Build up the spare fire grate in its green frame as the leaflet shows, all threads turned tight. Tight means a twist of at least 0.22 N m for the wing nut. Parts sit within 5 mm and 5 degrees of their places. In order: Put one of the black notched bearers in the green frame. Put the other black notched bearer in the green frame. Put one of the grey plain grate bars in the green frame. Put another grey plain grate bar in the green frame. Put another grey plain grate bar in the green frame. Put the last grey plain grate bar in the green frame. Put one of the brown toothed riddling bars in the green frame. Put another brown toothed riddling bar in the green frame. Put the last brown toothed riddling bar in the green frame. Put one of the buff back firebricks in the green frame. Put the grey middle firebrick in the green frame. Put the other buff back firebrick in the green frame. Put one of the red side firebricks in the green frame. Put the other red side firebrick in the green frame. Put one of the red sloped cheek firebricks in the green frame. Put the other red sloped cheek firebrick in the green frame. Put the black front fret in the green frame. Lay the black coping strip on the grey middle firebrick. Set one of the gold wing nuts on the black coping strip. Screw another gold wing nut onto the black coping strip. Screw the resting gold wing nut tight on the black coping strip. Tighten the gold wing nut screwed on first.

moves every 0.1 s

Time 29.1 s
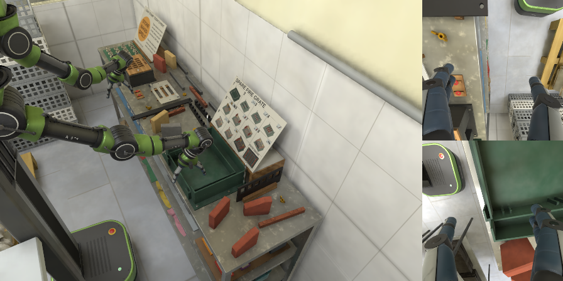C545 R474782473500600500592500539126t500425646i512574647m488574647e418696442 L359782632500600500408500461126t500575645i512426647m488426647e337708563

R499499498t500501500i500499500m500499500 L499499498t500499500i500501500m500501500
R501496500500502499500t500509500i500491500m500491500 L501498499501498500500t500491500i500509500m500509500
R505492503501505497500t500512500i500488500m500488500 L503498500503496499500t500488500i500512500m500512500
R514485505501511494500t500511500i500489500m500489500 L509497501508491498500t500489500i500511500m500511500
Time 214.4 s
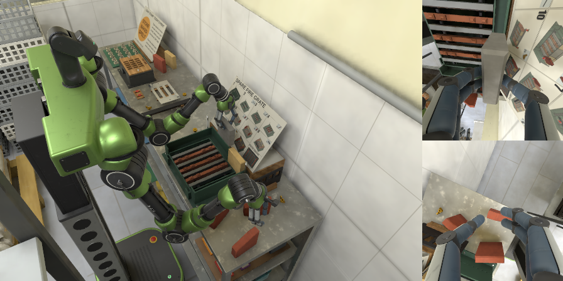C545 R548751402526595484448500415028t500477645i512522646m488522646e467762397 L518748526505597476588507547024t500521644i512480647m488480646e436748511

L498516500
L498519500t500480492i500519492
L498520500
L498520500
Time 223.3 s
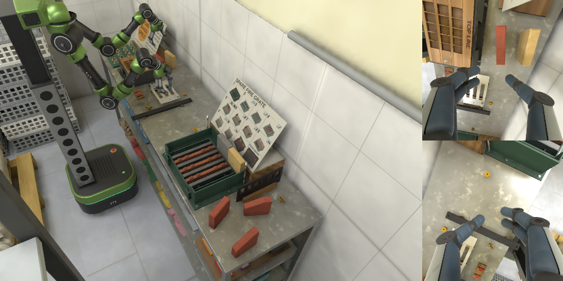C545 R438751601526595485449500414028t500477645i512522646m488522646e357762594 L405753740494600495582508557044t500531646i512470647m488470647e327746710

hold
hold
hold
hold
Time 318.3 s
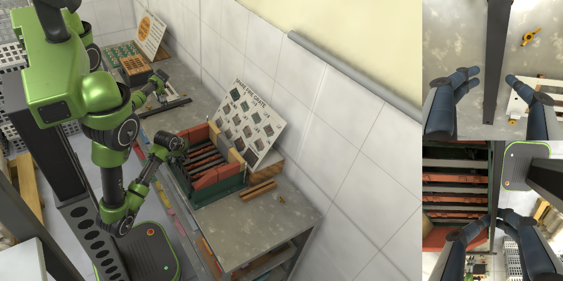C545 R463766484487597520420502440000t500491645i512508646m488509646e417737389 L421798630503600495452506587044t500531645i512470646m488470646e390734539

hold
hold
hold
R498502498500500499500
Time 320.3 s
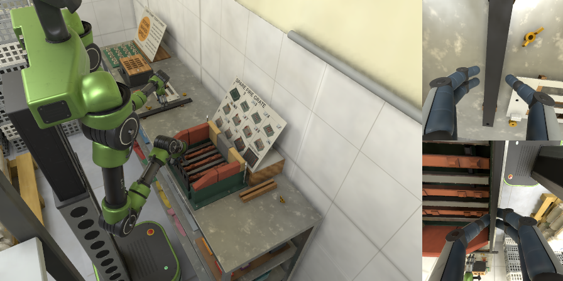C545 R459776492486596525420504440000t500491645i512508646m488509646e419737389 L421799629503600495451506587044t500531645i512470646m488470646e391733540

R500512495 L501522498
R500513496 L500521499
R499514497 L499515500t500497500i500503500m500503500
R499512497 L499507500t500496499
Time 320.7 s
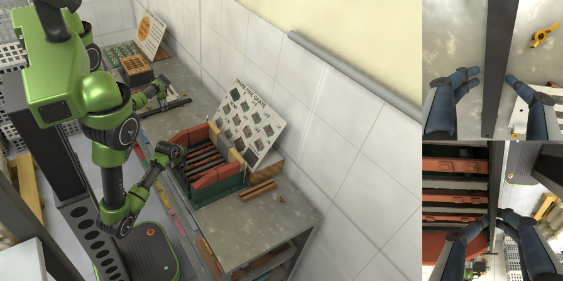C545 R460782491484595527420504440000t500491645i512507646m488509646e417737387 L422807629502600495451506587044t500531645i512470646m488470646e391733541

R499508497 L498502500t500497500
Lt500495499i500503500m500503500
Lt500491498i500507499m500507499
Lt500501500i500500501m500500501
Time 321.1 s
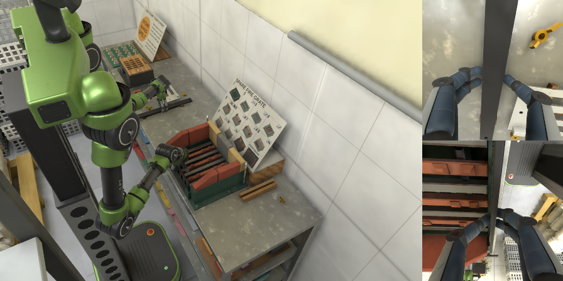C545 R459786491484595527420504440000t500491645i512507646m488509646e417737387 L422808630502600495451505587035t500526645i512474646m488474646e391733541

Lt500502501i500504501m500504501
L500498499t500497500i500503500m500502500
Lt500487496i500510497m500510497
Lt500479492i500515494m500515494
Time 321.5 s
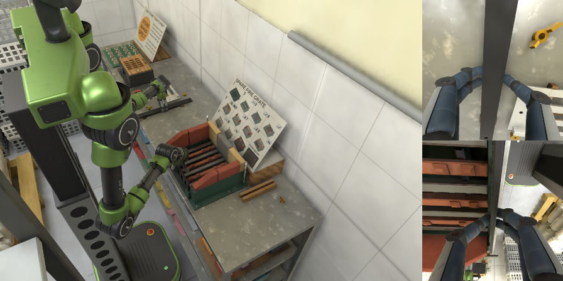C545 R459786491484595527420504440000t500491645i512507646m488508646e417737387 L422808630502600495451506587031t500525645i512477647m488476646e391733541

Lt500478492i500516494m500516494
Li500517494m500517494
R500497498
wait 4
L500496498
hold
hold
hold
R499501498t500510496i500491496m500492497 L500492499
Rt500501500i500499500m500499500 L500486499
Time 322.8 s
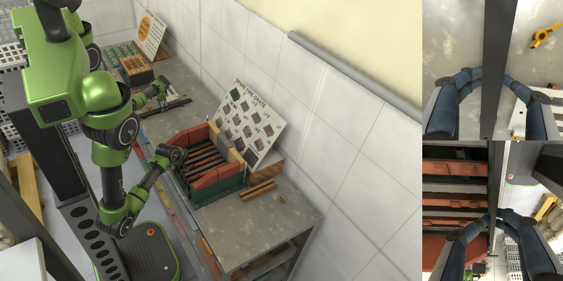C545 R460786491484595527420504440000t500490645i512507646m488509646e417737387 L422808629502600495451506587030t500524644i512477646m488477646e391733541

Rt500498500i500502500m500501500 L500476499
Rt500497500i500503500m500503500 L500467499
Rt500496499i500504499m500504499 L501458498501501500500
Rt500492500i500509500m500508500 L502454497
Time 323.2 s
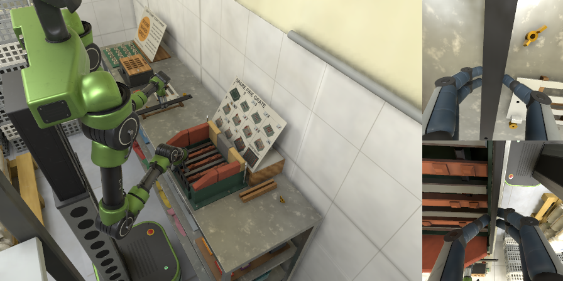C545 R459786491484595527420504440006t500487645i512510646m488511647e417737387 L422799630502600495451505587030t500524644i512477646m488477646e391733539

Rt500494500i500509500m500507500 L503454495500502500500
Ri500506500 L503455494500502500500
Rm500502500 L504455493500502500500
R500498499t500499500 L505455492500502500500
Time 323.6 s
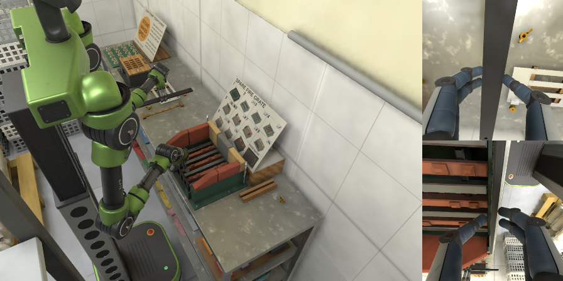C545 R459786491484595527420504440019t500482645i512518646m488518647e417737387 L423785628502600496453505588030t500524644i512477646m488477646e390734538

R500491499 L507456490500503500500
R500480498t500497500i500503500m500503500 L508456489500504500500
R501462497501501500500t500497500 L510456487501505500500
R505446496501503500500 L511456486501506500500
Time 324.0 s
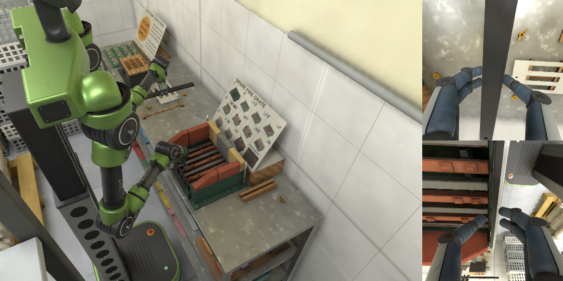C545 R460781491484595527420504441023t500479645i512520646m488520647e417737387 L426771625502600496457504590030t500524644i512477646m488477646e391734537

R516437492500508500500 L512456484501506500500
R528437487499513500500 L513456483500507500500
R540443480499519500500 L515456481500507500500
R547449475499523500500 L517457480501508500500
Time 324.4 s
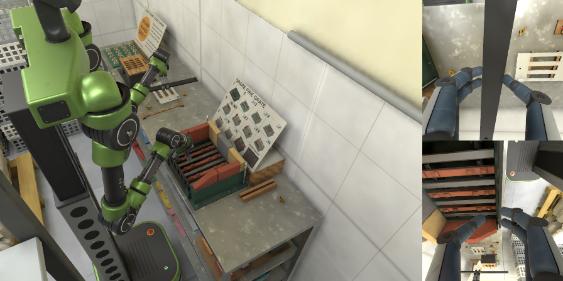C545 R466762489487595529414504449026t500478645i512521646m488521647e418738393 L430759621502600497463504593030t500524644i512477646m488477646e393734537

R552455470499526500500 L519457477501509500500
R555459467499527500500 L520456475501510500500
R556464463499528500500 L522456472501512500500
R557467460499529500500 L525456470501513500500
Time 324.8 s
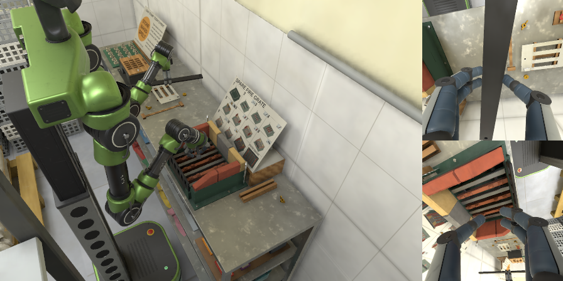C545 R486745478497595531402503480026t500478645i512521646m488521647e421740403 L438743612501600498475502597030t500524644i512477646m488477646e397733537

R556470457499530500500 L527456467501514500500
R556472455499530500500 L530456465501515499500
R555475453499530500500 L533456460502518499500
R553477450499529501500 L537457457502520499500
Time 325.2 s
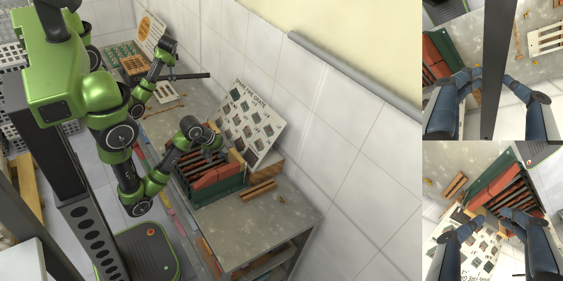C545 R506736464507595530401503515026t500478645i512521646m488521647e431740413 L448729601502600500493500600030t500524644i512477646m488477646e403731537

R552479447499529501500 L540459452502522499500
R550481445499529500500 L542461450502522499500
R548483442499529500500 L540468452502521498500
R545485440499529500500 L535476458502519498500
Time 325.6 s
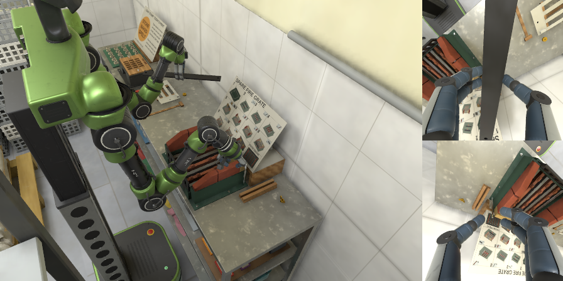C545 R523729446515595526412501547026t500478645i512521646m488521647e444739417 L462717586503600503519497598030t500524644i512477646m488477646e413728535

R542487437500529501500 L525488468501515499500
R537489437500528501500 L516495479500510499500
R530492441499525500500 L507498490
R523496448499521500500 L502498496
